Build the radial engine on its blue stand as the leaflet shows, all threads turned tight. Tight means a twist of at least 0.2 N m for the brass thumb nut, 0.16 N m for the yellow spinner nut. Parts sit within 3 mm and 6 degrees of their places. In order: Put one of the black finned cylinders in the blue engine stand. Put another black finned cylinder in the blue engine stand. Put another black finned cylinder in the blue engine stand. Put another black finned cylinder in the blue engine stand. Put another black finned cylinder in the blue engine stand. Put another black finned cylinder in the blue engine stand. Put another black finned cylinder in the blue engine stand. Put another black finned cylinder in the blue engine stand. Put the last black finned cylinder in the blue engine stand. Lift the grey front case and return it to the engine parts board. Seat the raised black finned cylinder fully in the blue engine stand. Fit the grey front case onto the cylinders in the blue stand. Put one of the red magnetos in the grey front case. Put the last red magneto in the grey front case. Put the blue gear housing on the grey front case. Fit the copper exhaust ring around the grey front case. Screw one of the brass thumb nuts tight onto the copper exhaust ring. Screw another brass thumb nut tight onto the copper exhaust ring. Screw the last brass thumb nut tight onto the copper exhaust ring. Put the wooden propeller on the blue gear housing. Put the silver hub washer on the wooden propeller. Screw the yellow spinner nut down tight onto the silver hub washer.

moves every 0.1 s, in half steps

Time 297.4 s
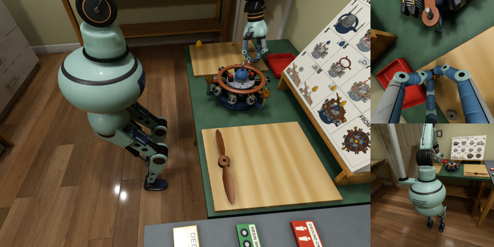C548 R570624452517594471452533581012t500492640i516502645m483505645e501502453

R499500513468500482500
R499500513468500482500
R499502513468500482500
R498502511468500482500
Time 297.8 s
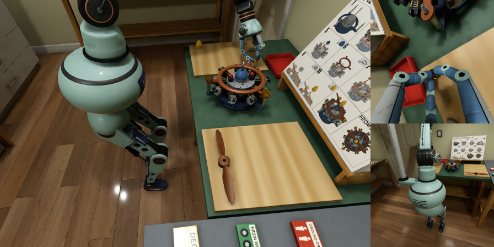C548 R570624454528582451458557571012t500492640i516502645m483505645e500505462

R499502510468500482500
R500500511468500482500
R499502513468500482500
R499502513469500480500
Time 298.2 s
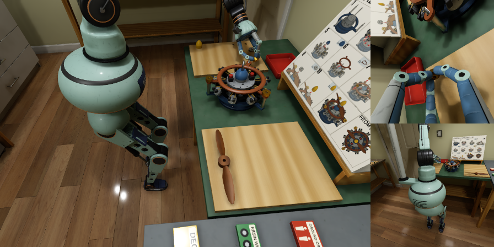C548 R570624456537567435466574557012t500492640i516502645m483505645e502512471

R499502513469500480500
R498502511470500483500
R499504510474500484500
R499502507481498488500
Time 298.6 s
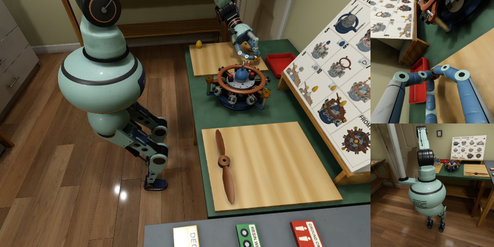C548 R570624458545544423478590538012t500492640i516502645m483505645e503522479

R500500503490500493500
R499500501494500497500
hold
hold
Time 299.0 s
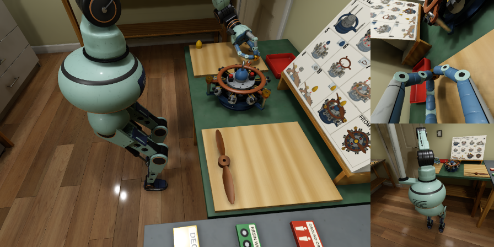C548 R570624458546540421479591535012t500492640i516502645m483505645e504524480

hold
R500502500
R500504500
R500508500
R501510499
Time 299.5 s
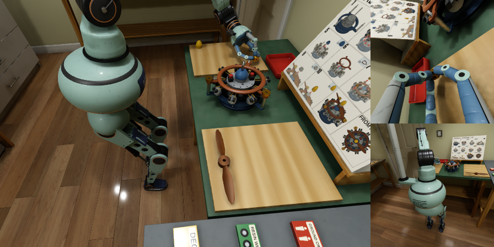C548 R570625458546541421479591535012t500492640i516502645m483505645e504525481

R501510499501500499500
R500510500
R500512500
R500508500
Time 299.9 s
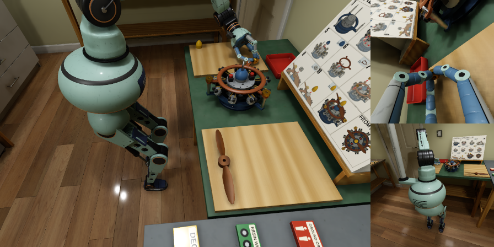C548 R570628458546541421480591535012t500492640i516502645m483505645e505527481

R500504500
R500502500
R500504500
R500506500
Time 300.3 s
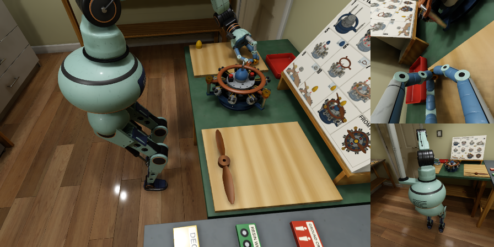C548 R570629458546541421480591535012t500492640i516502645m483505645e505528481

R500506500
R500504500
R500504500
R500504500
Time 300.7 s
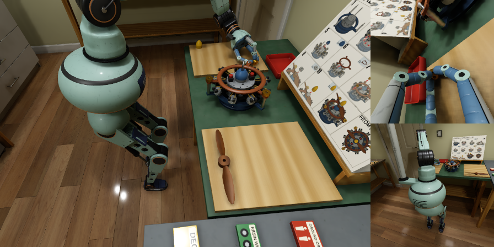C548 R570629458546541421480591535012t500492641i516502644m483505645e505529481

R500504500
R500500500
hold
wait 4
Ri483494490m518494490
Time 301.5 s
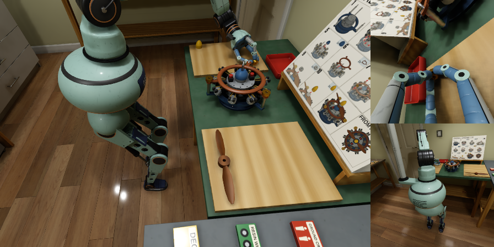C548 R570630458546541421480591535012t500491641i516502644m483504645e505529481

Rt500497502i490498495m511497495
Rt500491505i499503501m502503500
Rt500488505i504507502m497505501
Rt500489505i505508503m497506502
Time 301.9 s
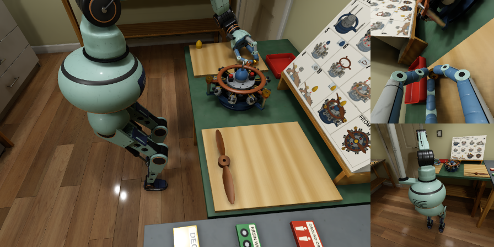C548 R570629458546541421480591535018t500484645i517502645m483506645e505529481

Rt500494502i505509503m497507502
R500500500t500491501i507510501m492507501
R500498500i505507500
R500496500
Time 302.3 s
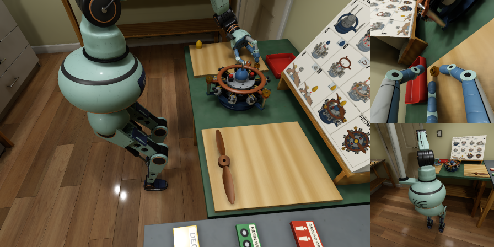C548 R570629458546541421480591535038t500472647i524513647m477513647e505528481

R500496500i503502500m496503500
R500496500
R500494500i501500500m499500500
Rm500499500
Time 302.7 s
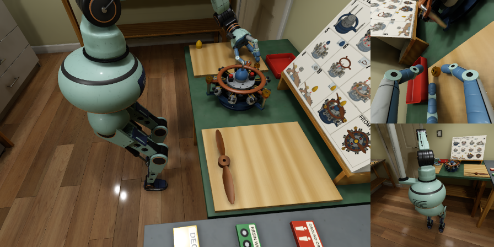C548 R570628458546541421480591535043t500471647i526515647m474515647e505527481

Rm501499500
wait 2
R497498503
R495498509
R492498514
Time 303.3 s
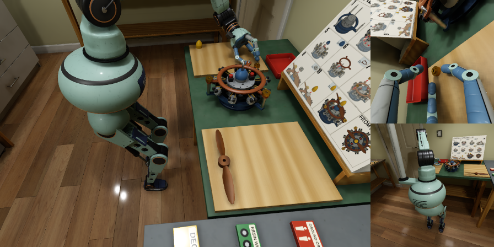C548 R569628459546541421480591535042t500471647i526515647m475514647e504527481

R488496519
R488492519
R491486516
R495472512
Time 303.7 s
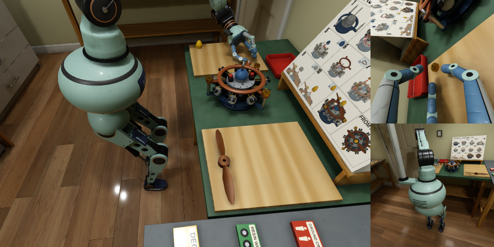C548 R567626463546541421480591535042t500471647i526515647m475514647e503526483

R496458507
R496460504
R499472501
R500486500
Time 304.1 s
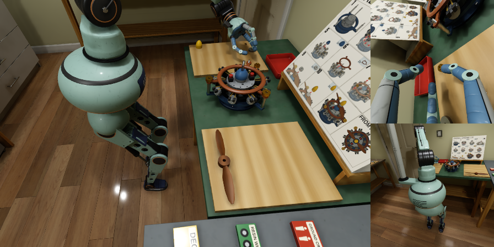C548 R566619464546541421480591535042t500471647i526515647m475514647e500520483

hold
hold
hold
R501490499504500501500t500504499i496498499m503498499
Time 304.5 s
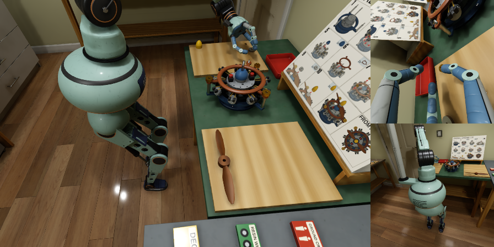C548 R566617464546541421480591536042t500471647i526515647m475514647e500519482

R501478496509502502500t500509497i490494496m510495496
R502482491517502508500t500504499i495498499m504498499
R507492490527504512500t500498501i501501501m499501501
R508496488532504513500
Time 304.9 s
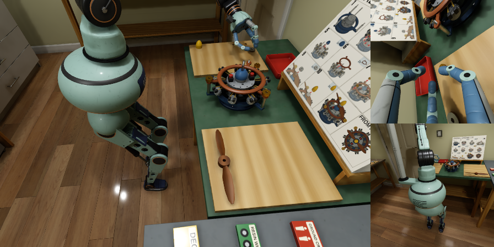C548 R567615463543553426476585547031t500476646i520512645m480512645e498512478

R508496488535504513500t500497501
R507498487536506514500
R508498486536506514500
R509498484536506517500
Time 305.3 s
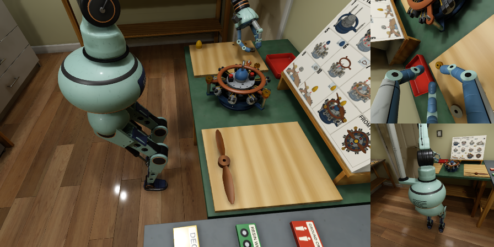C548 R569615460533576444470565570037t500473647i523513647m477513646e497503468

R508498486536506517500
R509498487535506515500
R509498487535508515500
R508500486536508517500
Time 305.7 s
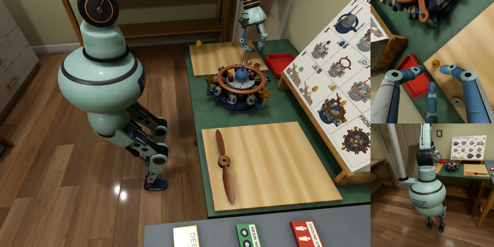C548 R570615457520591464468541586037t500473647i523513647m477513646e497499459

R508498486536508517500
R508498486535508518500
R509500487532506518500
R508510488530506517500
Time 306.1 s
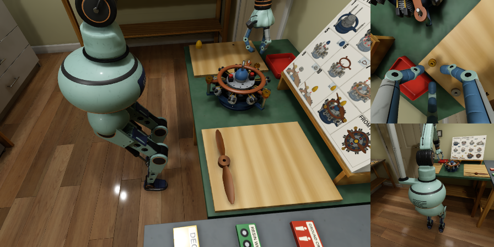C548 R572615455507599487469514594037t500473647i523513647m477513646e499499451

R507522490529506516500
R505534491520504510500
R504538496512502505500
R500526500
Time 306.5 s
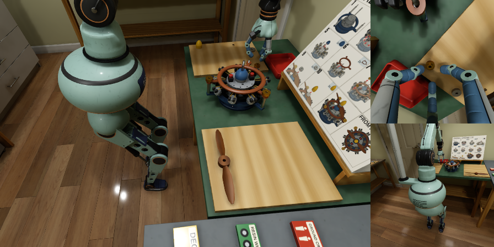C548 R573622454500600500472500596037t500473647i523513647m477513646e504505446

R499510499
hold
hold
R504508496
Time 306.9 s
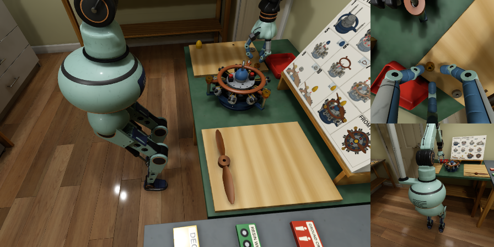C548 R573623454500600500472500596037t500473647i523513647m477513646e504506446

R507516493
R505526494
R501534499t500506500i496497500m504498500
R500532500
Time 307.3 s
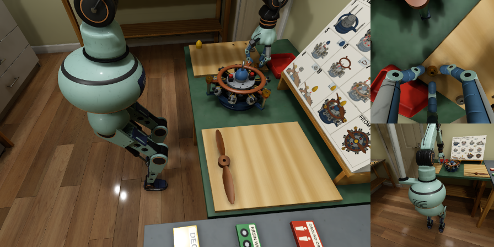C548 R574629453500600500472500596033t500476647i522512647m478513646e507509446

R501520501i496497500m504498500
R500510500t500503499i496498499m503498499
R500502500t500506498i492496497m507496497
Rt500499500i499500500m501499500
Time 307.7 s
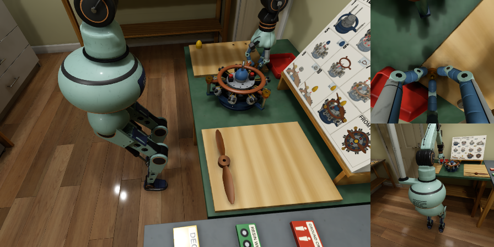C548 R574631453500600500472500596024t500480646i517510646m482510646e508511446

Rt500499501
Rt500498500i502501501
R500500497t500499500m499500501
R501500493
R502500489
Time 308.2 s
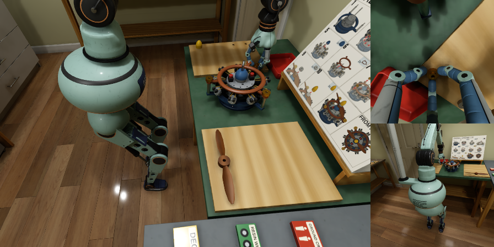C548 R574631452500600500472500596026t500479646i518510646m481511647e508511445

R501500484m501500500
R501500484t500494500i505503500m495503499
R501500487i506504500m494504499
R500500492
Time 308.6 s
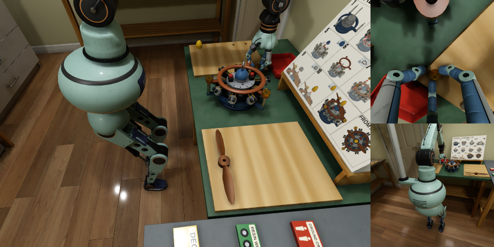C548 R574631449500600500472500596031t500476646i520512647m479512647e508511444

Rt500498500i503502500m498501500
R501500499t500499500i501500500
hold
hold
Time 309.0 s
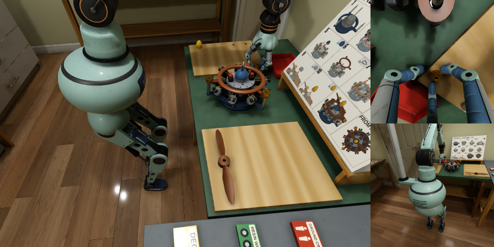C548 R574631448500600500472500596039t500472646i524514647m476514646e508511444

hold
R500500500504500501500
R501500496510500504500
R504502493517500505500
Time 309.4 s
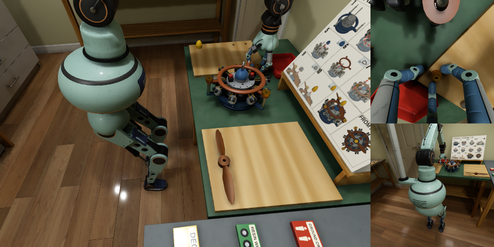C548 R574631448498600505472495596039t500472646i524514647m476514646e508511442

R502502491523500507500
R502502489527502509500
R502502489530502509500
R504502490529500507500
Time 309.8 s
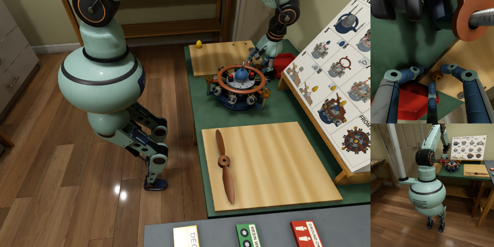C548 R575631446493597525473474593039t500472646i524514647m476514646e511515436

R504502493520500505500
R503500497513500504500
R501500499
hold
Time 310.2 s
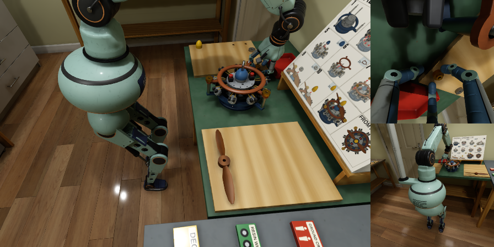C548 R575631446490594533474466590039t500472646i524514647m476514646e512519432

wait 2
R499502501
R497502503
R497504506
R498504509
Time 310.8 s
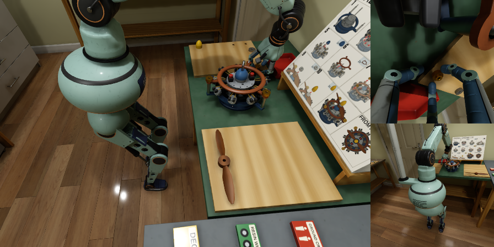C548 R575632446490594533474466590039t500472646i524514647m476514646e512519432

hold
R499502504t500506500i495497500m504497500
Rt500502500i498499500m501499500
R500504500t500504499i494497498m506497499
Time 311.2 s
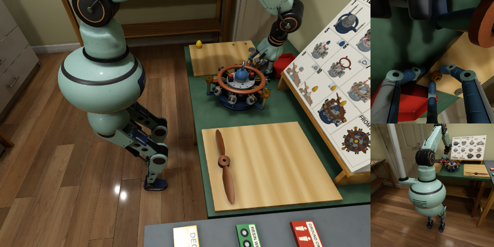C548 R574632447490594533474466590035t500475647i523513647m477513646e512519433

R500504500t500505500i495497500m504498500
R500506500t500504500i496498500
Rt500504501i501501501
Rt500503500m505497500
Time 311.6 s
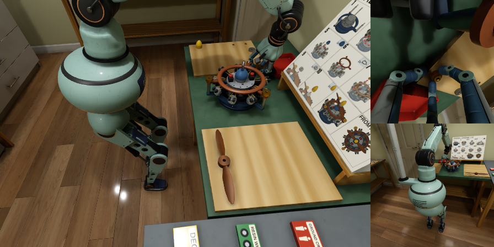C548 R575632447491594533474466590029t500480647i520512647m479513647e512519433

Rt500503500
Rt500501500
Ri499499500m502498499
Rt500504498i494496497m506495497
Rt500508497i490494496m510493495
Rt500509496i488493495m513492494
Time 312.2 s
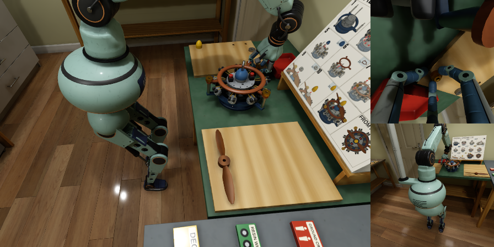C548 R575632447491594533474466590026t500482646i518510646m480513647e512519433

Ri492496496
Ri493497497
Rt500509496i490496496m515490493
R499506499t500514493i485494493m521486488
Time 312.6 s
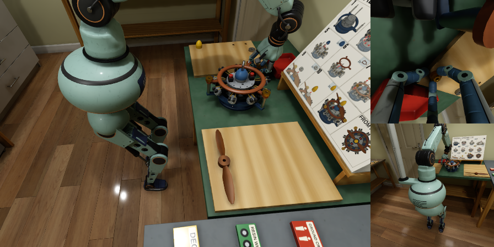C548 R575632447491594533474466590023t500483646i517509645m480513646e512519433

Rt500515493i484494493m522485488
R500506497t500512494i483494492
Ri482492490m519492490
R500506497i481492490
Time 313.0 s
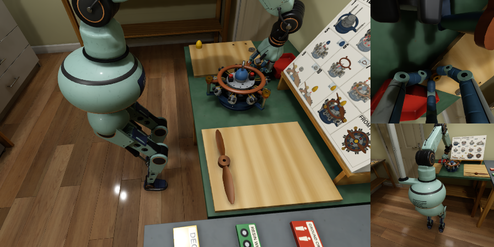C548 R575632447491594533474466590017t500489643i518507645m482508645e512519432

hold
Rm519493491
R499506499
Rm520493490
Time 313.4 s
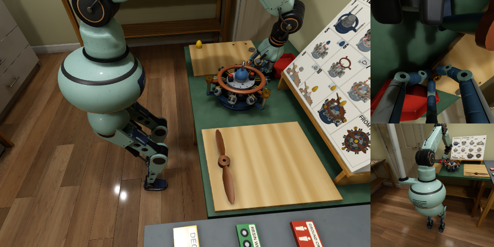C548 R575632446491594533474466590016t500490643i518506644m482508645e513519432

hold
Ri481494490
hold
hold
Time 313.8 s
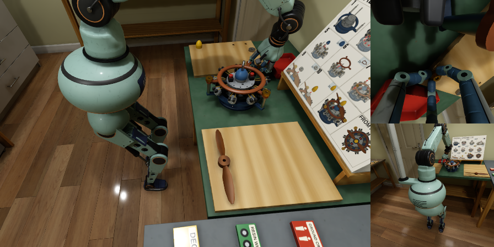C548 R575632446491594533474466590015t500491643i517506644m482508645e513519432

R499504499i481495491
R499502499
R499500499
R499498501t500505497i480495491m520494491
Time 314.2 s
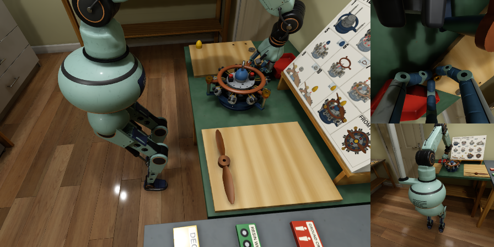C548 R575632446490594533474466590014t500492642i517506644m483507645e512519432

R499496501m519496491
R499494501i480495490
R500494500m519497491
Rm520497491
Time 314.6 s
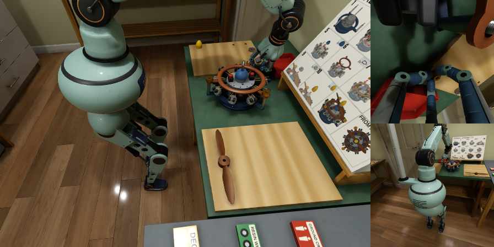C548 R575631446490594533474466590013t500492642i517506645m484507645e512518432

R500498500i479495490
Rt500504498
Ri479496489m520497490
Rt500503499
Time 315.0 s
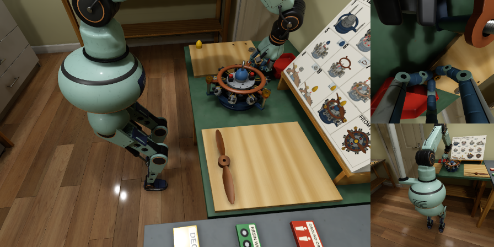C548 R575631446490594533474466590013t500493642i517506645m484507645e512518432

Rt500502499i481497490
R501494499t501500500i482498491m518498492
R500490500t500499500i483498492m517498492
R499486501496500499500t500499501i484499493m516499493
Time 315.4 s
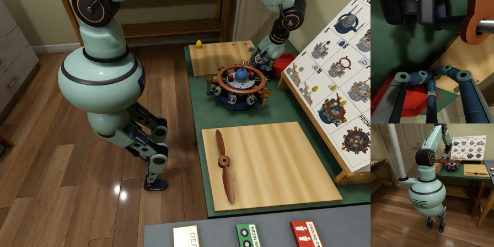C548 R575629446490594532474466590014t500491643i517506645m484508645e512517432

R499484504491500498500t500499501
R498486509481500494500m515499494
R495494512471500493500t500502498i488497494m512495494
R494498516467500492500
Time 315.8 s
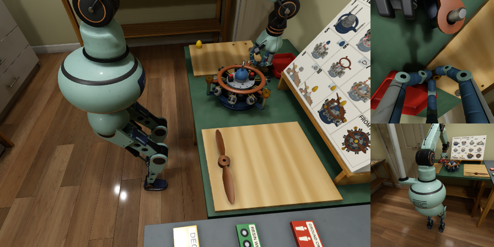C548 R574627448495598517473483595014t500491643i517506645m484508645e509512437

R495500517466500490500i489497495
R495498517464500489500m512495494
R494500516463500490500t500501500m512496494
R494500516463500490500
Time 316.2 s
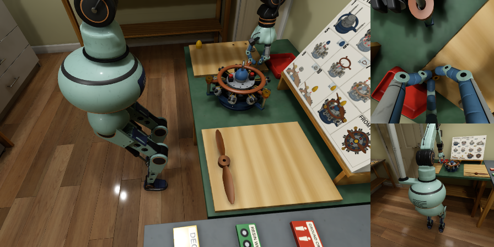C548 R573627451502599490472510596014t500491642i517505644m483507645e506508446

R496500516464500489500
R496498516464500489500
R494500516463500490500
R495502514463500490500
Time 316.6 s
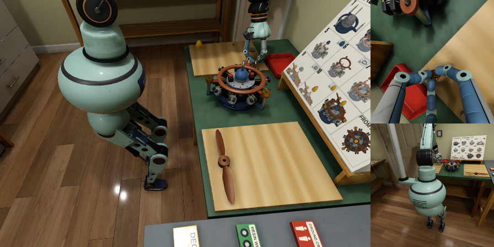C548 R572627453510593464474537589014t500491643i517505644m483507645e505509456

R496502516464500489500
R496500516464500489500
R496500516464500489500
R495502514464500489500
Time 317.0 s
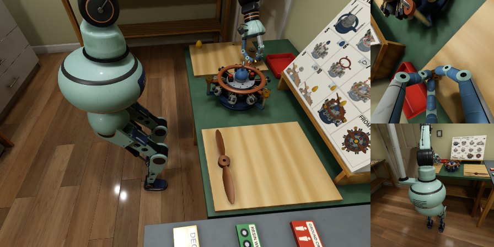C548 R572627456517579442478561576014t500491643i517505644m483507645e505514466

R496502516464500489500
R495502517463500490500
R494502516463500490500
R495502514464498489500
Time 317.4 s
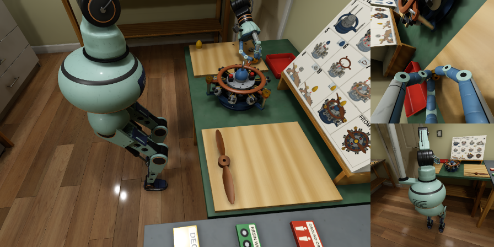C548 R571627459522559423483580557014t500491643i517505644m483507645e506524476

R496504516464498489500
R495504514466500490500
R495502514468500490500
R496502510476500491500
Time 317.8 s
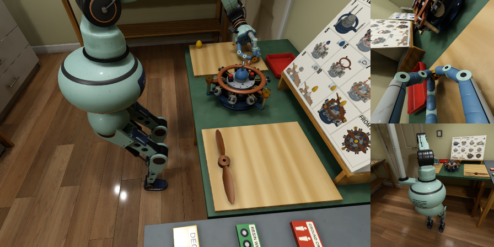C548 R570627461526540412489592538014t500491643i517505644m483507645e506536483

R497502506483500495500
hold
hold
R500500500
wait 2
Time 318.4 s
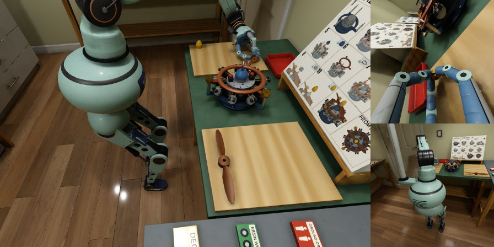C548 R570627462526532409491595531014t500491643i517505644m483507645e507541485

R499502499
R496502496
R494502495
R493502493
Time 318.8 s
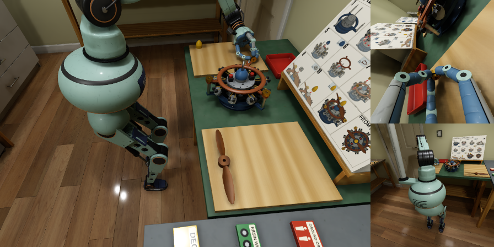C548 R569627461526532409491595531014t500491643i517505644m483507645e507540485

R490502493503500500500
R490502493
R493502493
R493504493
